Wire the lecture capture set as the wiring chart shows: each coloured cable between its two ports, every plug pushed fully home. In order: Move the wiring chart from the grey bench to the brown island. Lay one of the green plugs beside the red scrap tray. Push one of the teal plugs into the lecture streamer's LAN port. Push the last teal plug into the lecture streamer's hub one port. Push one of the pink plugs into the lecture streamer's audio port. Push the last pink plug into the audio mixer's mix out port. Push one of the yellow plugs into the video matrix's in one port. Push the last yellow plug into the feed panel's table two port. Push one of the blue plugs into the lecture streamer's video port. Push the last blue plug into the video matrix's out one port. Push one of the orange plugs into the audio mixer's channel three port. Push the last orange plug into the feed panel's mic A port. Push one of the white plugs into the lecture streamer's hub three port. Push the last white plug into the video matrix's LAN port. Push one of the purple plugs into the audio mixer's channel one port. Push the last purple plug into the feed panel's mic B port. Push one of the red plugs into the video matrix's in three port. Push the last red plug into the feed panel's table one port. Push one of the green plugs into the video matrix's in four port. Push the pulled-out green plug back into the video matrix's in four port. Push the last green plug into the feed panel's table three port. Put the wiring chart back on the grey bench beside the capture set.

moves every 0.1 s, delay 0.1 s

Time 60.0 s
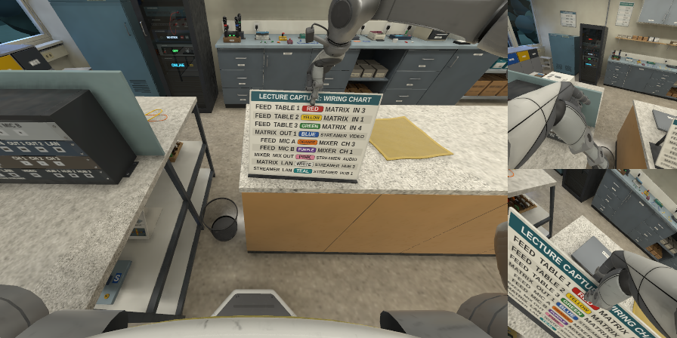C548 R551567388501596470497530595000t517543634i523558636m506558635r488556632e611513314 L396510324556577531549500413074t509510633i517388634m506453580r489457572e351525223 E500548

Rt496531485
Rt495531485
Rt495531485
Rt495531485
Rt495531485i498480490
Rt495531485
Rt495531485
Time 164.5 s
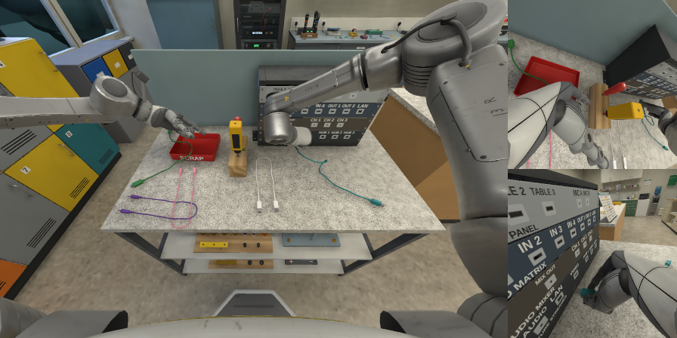C549 R544613391498579561600500503003t516536634i517562635m507549568r489547560e578521330 L457587370584544468500442419074t509510633i517388634m506453580r489457572e365530295 E500548

R496514514501502500500 L508508503e506508510
R498507509 L502500499501499500500e502502503
hold
Rt507527489i505473487
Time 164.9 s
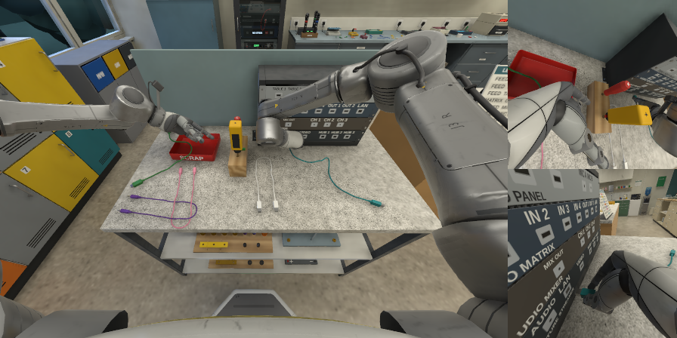C549 R542620398501579562600500498003t516536634i517562635m507549568r489547560e571529333 L461593373584543467498441419074t509510633i517388634m506453580r489457572e368533300 E500548

Rt506519494i503480492m500500499r500500499
Rt505514496i502485495
Rt505514496
Rt506515495
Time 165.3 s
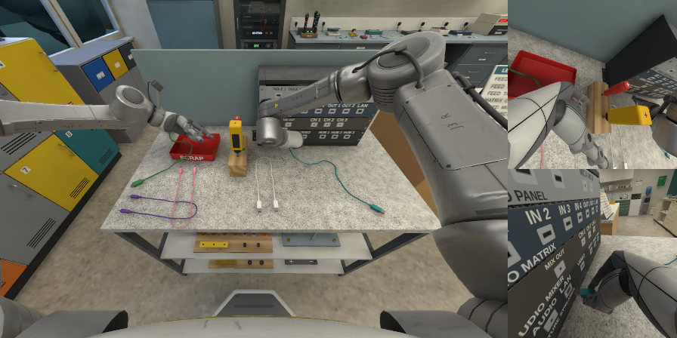C549 R542620399501579562600500498003t516536635i517562635m507549567r489547559e572529333 L461593373584543467499441419074t509510633i517388634m506453580r489457572e368533300 E500548

R500498499t506515496m500500501r500500501
Rt506515496i503485494
Rt506515496
Rt506515496
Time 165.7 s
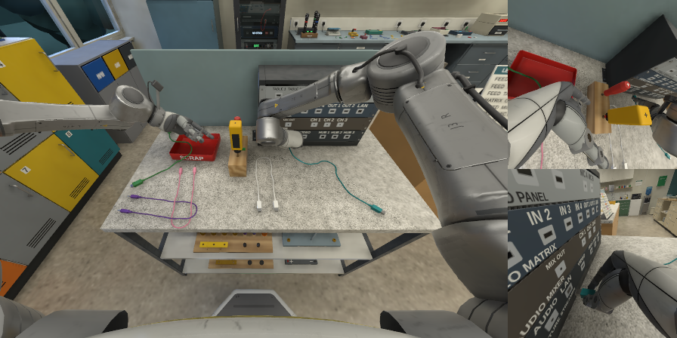C549 R541619399501579562600500498004t516535635i517562635m507549567r489547560e571529333 L461593373584543468499441419074t509510633i517388634m506453580r489457572e368533300 E500548

Rt506515495
Rt506516495 L501499499
Rt506516495
Rt506515496
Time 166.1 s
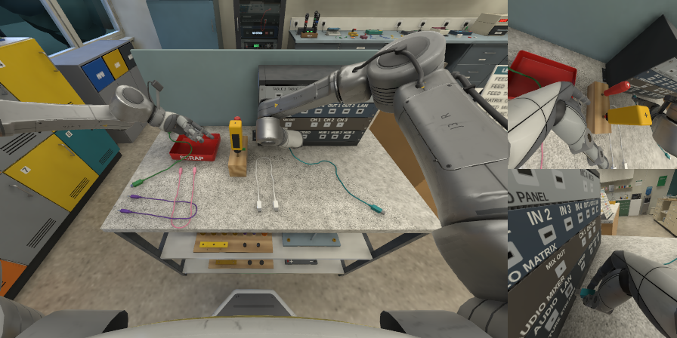C549 R541619399501579562600500498003t516535635i518562635m507549568r489547560e571529333 L461593373584543468499441419074t509510633i517388634m506453580r489457572e368533300 E500548

Rt506515496
Rt506515495
Rt506515495
Rt506515495
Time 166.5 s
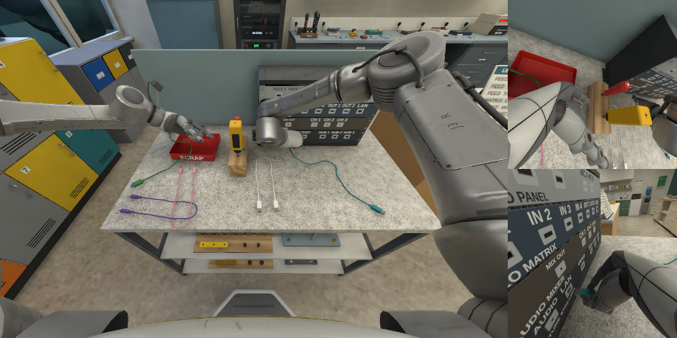C549 R541620399501579562600500498004t516535635i518562635m507549568r489547560e571529333 L461593373584543467499441419074t509510633i517388634m506453580r489457572e368533300 E500548

Rt506515496
Rt506515496
Rt506515496
Rt506516495
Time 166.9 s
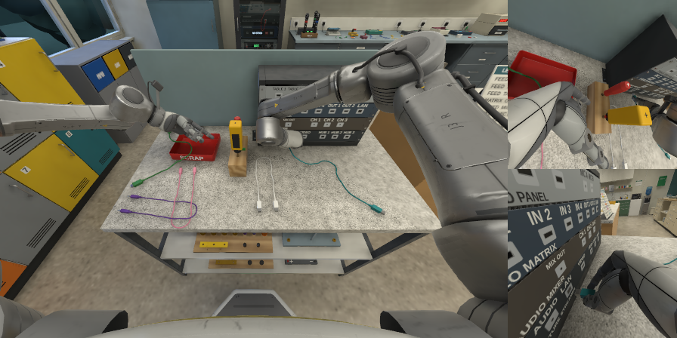C549 R541619399501579562600500498004t516535635i518562635m507549568r489547560e571529333 L461593373584543467499441419074t509510633i517388634m506453580r489457572e368533300 E500548

Rt506516495
Rt506516495
Rt506515495
Rt506515495
Rt506515496
Rt506515496
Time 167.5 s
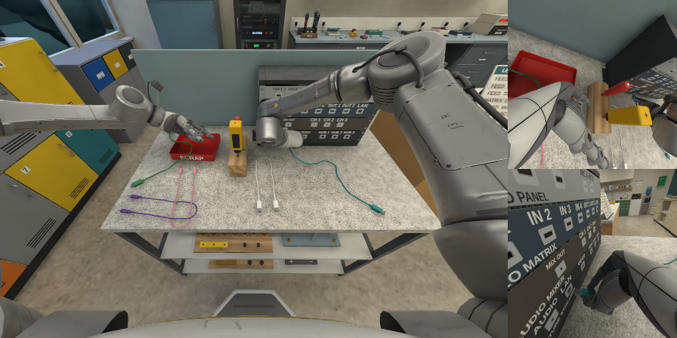C549 R541620399501579562600500498004t516535634i518562635m507549568r489547560e571529333 L461593373584543467499441419074t509510633i517388634m506453580r489457572e368533300 E500548

Rt506515496
Rt506516495
Rt506516495
Rt506516495
Rt506515495
Rt506515495
Rt506515496
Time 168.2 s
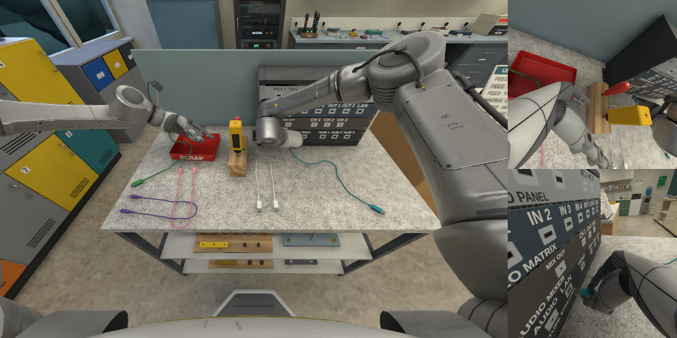C549 R541620399501579562600500498004t516535634i518562635m507549568r489547560e571529333 L461593373584543467499441419074t509510633i517388634m506453580r489457572e368533300 E500548

Rt506515496
Rt506515496
Rt506516495
Rt506516495
Rt506516495
Rt506515495
Rt506515496
Rt506515496
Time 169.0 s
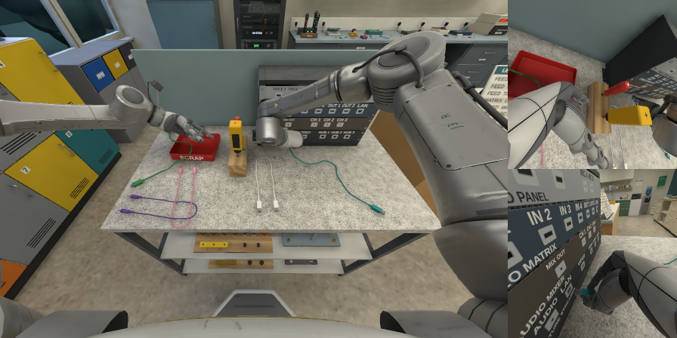C549 R541620399501579562600500498003t516535634i518562635m507549568r489547560e571529333 L461593373584543467499441419074t509510633i517388634m506453580r489457572e368533300 E500548

Rt506515496
Rt506516495
Rt506516495
Rt506516495
Rt506515495
Rt506515495
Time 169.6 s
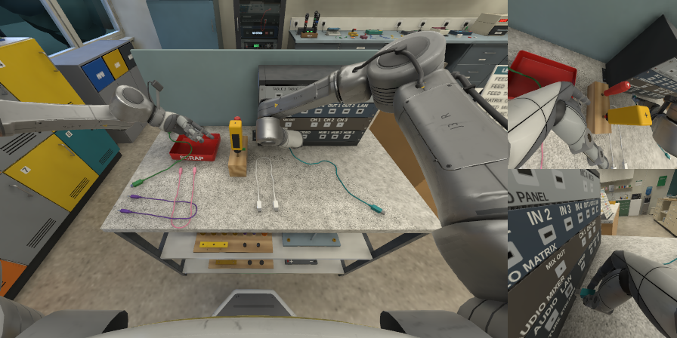C549 R541620399501579562600500498004t516535634i518562635m507549568r489547560e571529333 L461593373584543467499441419074t509510633i517388634m506453580r489457572e368533300 E500548

Rt506515496
Rt506515496
Rt506515496
Rt506516495
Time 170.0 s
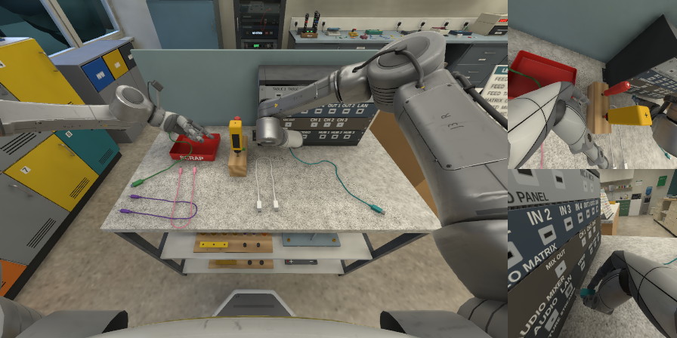C549 R541619399501579562600500498004t516535634i518562635m507549568r489547560e571529333 L461593373584543467499441419074t509510633i517388634m506453580r489457572e368533300 E500548

Rt506516495
Rt506516495
R501500501501501501500t506516496
R501502503502503501500t506515496
R501502504504504501500t506516495
R501502504505504501500t507516495
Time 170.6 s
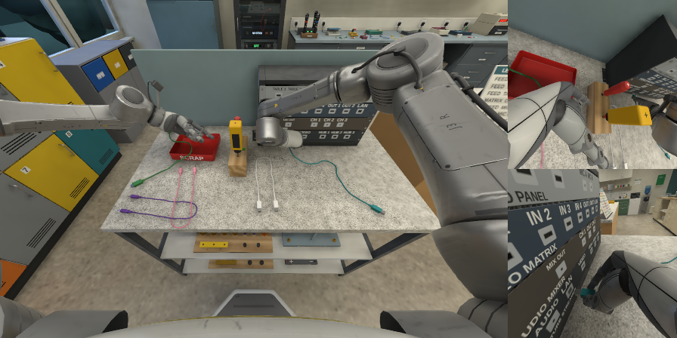C549 R541620400502578563600501496004t516535635i518562635m507549568r489547560e570530334 L461593373584543468499441419074t509510633i517388634m506453580r489457572e368533300 E500548

R501501504504504501500t507516495
R501500504504504501500t506515495
R501499505503503501500t506515495
R500500505t506515495
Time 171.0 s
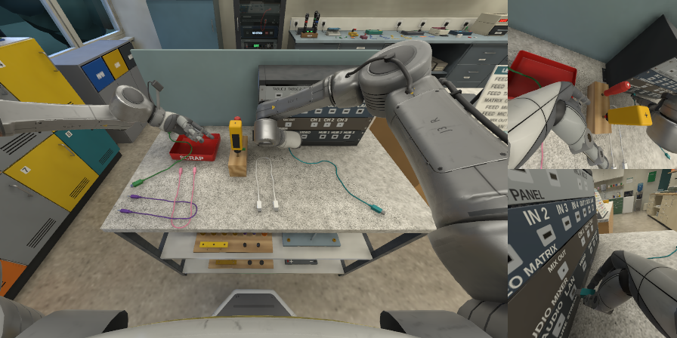C549 R542621402504574567600502491003t516536635i518562635m507549568r489547560e569532334 L461593373584543468499441419074t509510633i517388634m506453580r489457572e368533300 E500548

R501500504t506515496
Rt506515496
Rt507516495i502484494
Rt507520493i503481492
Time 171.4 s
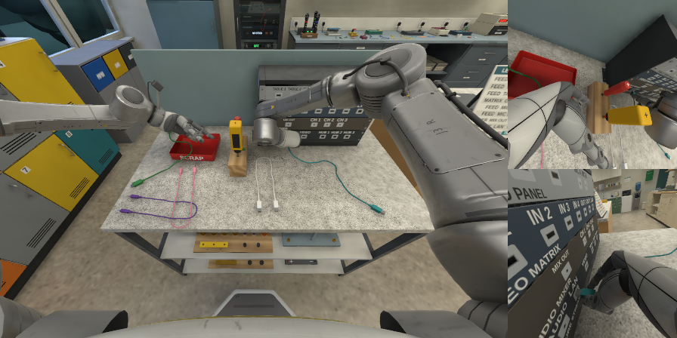C549 R541621404505573568599503490004t516535635i518562635m507549568r489547560e568533335 L461593373584543468499441419074t509510633i517388634m506453580r489457572e368533300 E500548

Rt507524492i503478490
Rt508526490i504475488
Rt508528489i502470485
R500499500t508531487i500467482
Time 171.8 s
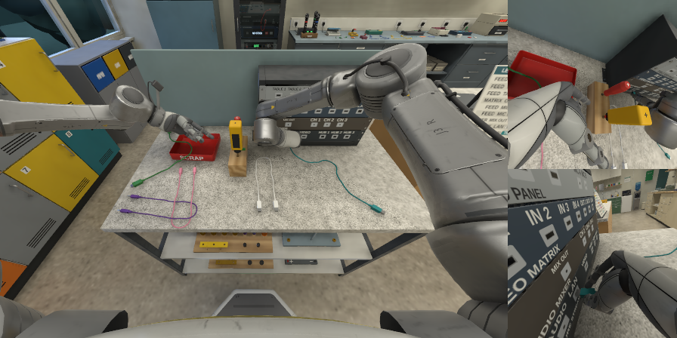C549 R542621404505573568599503490002t516537634i524562636m507549568r489547560e568533335 L461593373584543468499441419074t509510633i517388634m506453580r489457572e368533300 E500548

Rt509529488i505472486
Rt509533486i506471485
Rt509533486
Rt509533486
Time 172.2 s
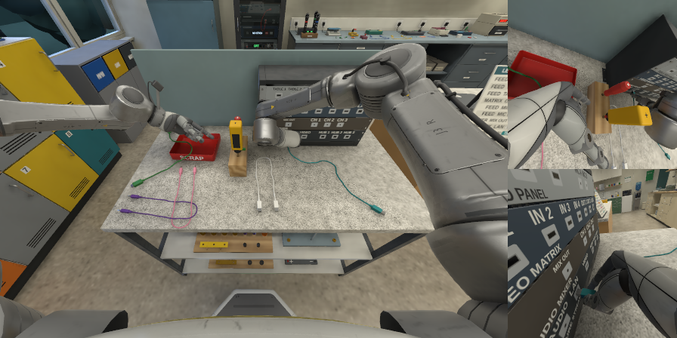C549 R541621404505573568599503490003t516536635i517561635m507549568r489547560e568533334 L461593373584543467499441419074t509510633i517388634m506453580r489457572e368533300 E500548

Rt509533486
Rt509533486
Rt509533486
Rt509533486
Rt509533486
Rt509533486
Rt509533486
Rt509533486
Rt509533486
Rt509533486
Rt509533486
Rt509533486
Rt509533486
Rt509533486
Rt509533486
Rt509533486
Rt509533486
Rt509533486
Rt509533486
Rt509533486
Rt509533486
Rt509533486
Rt509533486
Rt509533486
Rt509533486
Rt509533486
Rt509533486
R502499500t509533486
R501498502t509533486
R501498503t509533486
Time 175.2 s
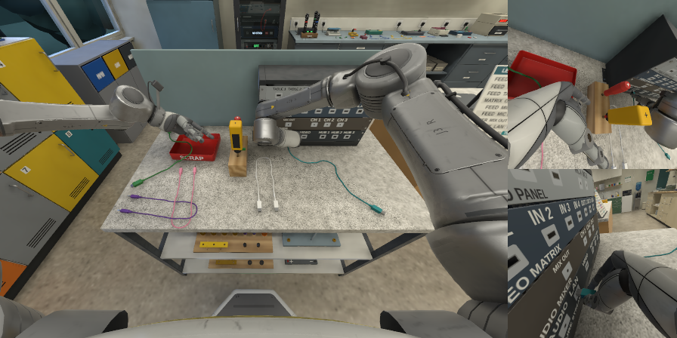C549 R541621404505573568599503490003t516536635i517561635m507549568r489547560e568533334 L461593373584543468499441419074t509510633i517388634m506453580r489457572e368533300 E500548

R502500505t509533486
R502500506t509533486
R502499506t509533486
R502499507t509533486
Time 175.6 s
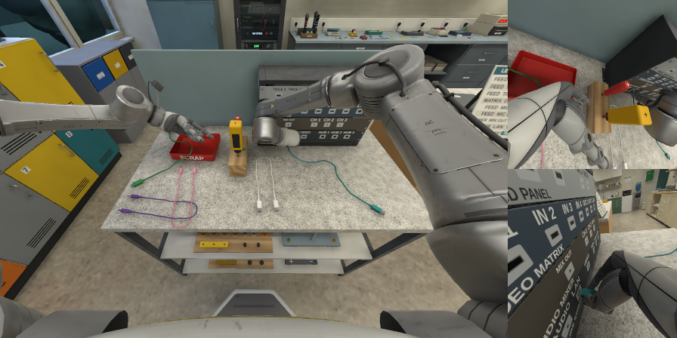C548 R541621405505574568599503490003t516536635i517561635m507549568r489547560e568533335 L461593373584543468499441419074t509510633i517388634m506453580r489457572e368533300 E500548

R502500507t509533486
R502501508t509533486
R503503508t509533486
R502502506t509533486
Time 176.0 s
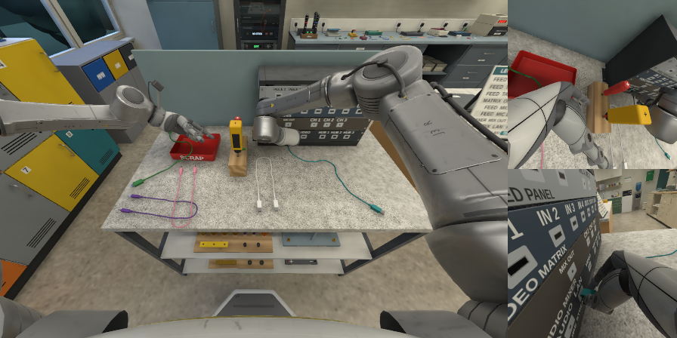C548 R541621407505574568599503490003t516536635i517561635m507549568r489547560e567534335 L461593374584543468499441419074t509510633i517388634m506453580r489457572e368533301 E500548

R501499504t509533486
R501499504t509532486
R502501504t509532486
Rt509532486
